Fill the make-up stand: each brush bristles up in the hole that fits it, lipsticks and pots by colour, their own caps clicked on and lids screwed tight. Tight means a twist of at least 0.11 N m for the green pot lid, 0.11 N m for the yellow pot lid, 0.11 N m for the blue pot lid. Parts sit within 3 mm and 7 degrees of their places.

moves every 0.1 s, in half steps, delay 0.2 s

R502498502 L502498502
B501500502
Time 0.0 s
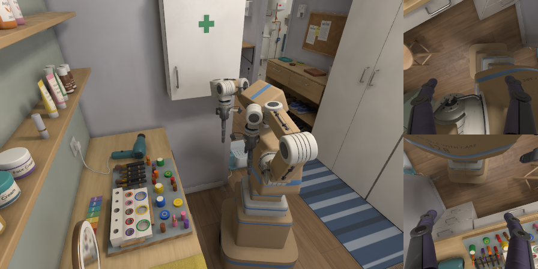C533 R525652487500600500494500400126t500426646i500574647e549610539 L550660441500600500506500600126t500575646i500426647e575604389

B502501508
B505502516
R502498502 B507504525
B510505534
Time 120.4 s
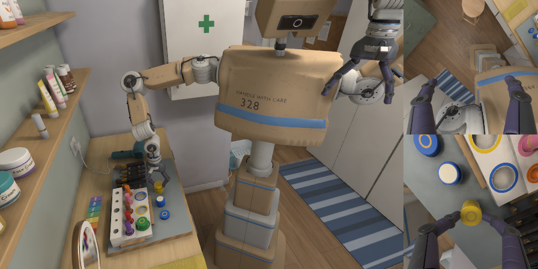C533 R446694437500600499403500525035t500475645i500526646e428582469 L604560390500600500407500536126t500575646i500426647e661502403

R502500502500516500500
R502502502500534500500
R502504500500564500500
R502504500500592500500
R502504502500608500500
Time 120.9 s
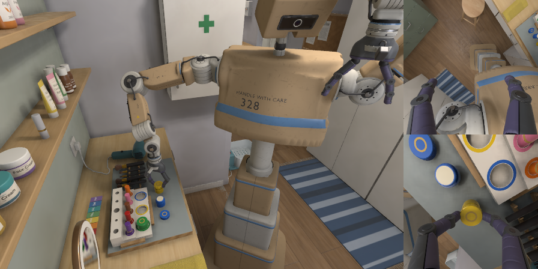C533 R446694437500600499407500536035t500475645i500526646e428582469 L604560390500600500407500536126t500575646i500426647e661502403

R502504502500612500500
R502504502500610500500
R502504502500612500500
R500504502500614500500
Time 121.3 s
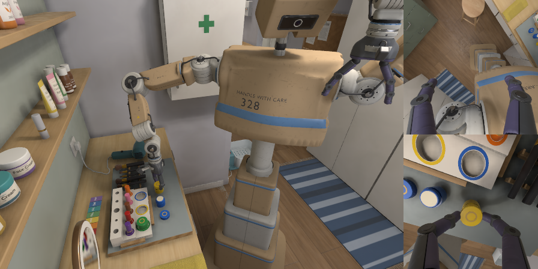C533 R446694437500600499451500587035t500475645i500526646e429584470 L604560390500600500407500536126t500575646i500426647e661502403

R500504502500612500500
R500504502500612500500
R500504502500610500500
R500506502500610500500
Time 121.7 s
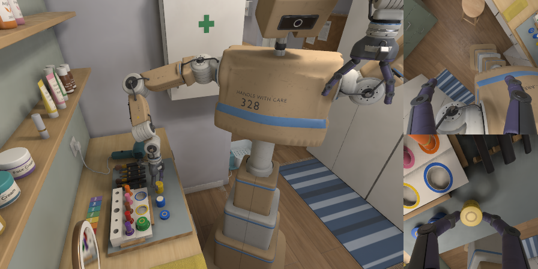C533 R446694436500600500518500598035t500475645i500526646e429585471 L604560390500600500407500536126t500575646i500426647e661502403

R502506502500610500500
R502504502500612500500
R501504504500612500500
R503504504500612500500
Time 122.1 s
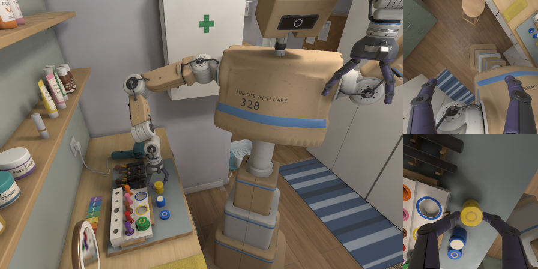C533 R446695436500600500587500550035t500475645i500526646e430586472 L604560390500600500407500536126t500575646i500426647e661502403

R503504504500610500500
R503506504500610500500
R503506504500610500500
R502504502500612500500
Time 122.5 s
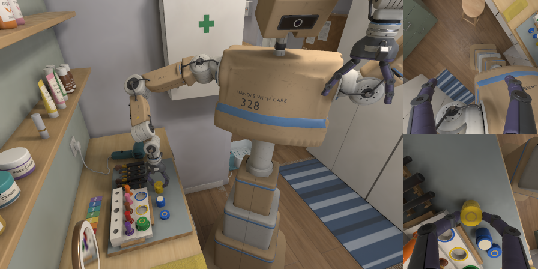C533 R446695437500600500599500483035t500475645i500526646e430587474 L604560390500600500407500536126t500575646i500426647e661502403

R503504504500610500500
R503504504500610500500
R503506504500610500500
R502506502500610500500
